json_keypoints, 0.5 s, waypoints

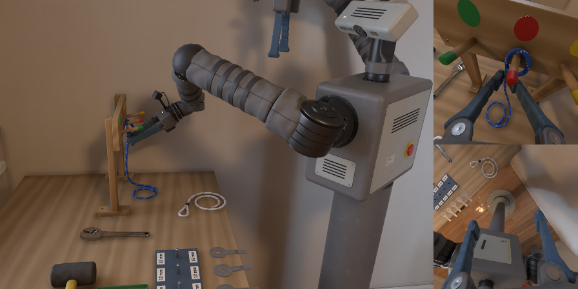R 340 0 537, 0 0 -100, 41 -91 0, 124. L 683 331 216, 38 78 -50, 90 -44 0, 8. Camera -407 1001 704, 66 -66 -37, -69 -72 4
{"right": {"points": [340.3, -0.2, 656.6, 310.6, 65.6, 536.7, 369.9, -65.7, 536.5]}, "left": {"points": [637.9, 237.4, 276.3, 695.5, 324.7, 215.9, 670.7, 336.7, 216.0]}}

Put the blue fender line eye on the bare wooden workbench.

{"left": {"points": [586.1, 183.9, 297.5, 638.9, 270.2, 232.2, 620.6, 278.1, 230.9]}}
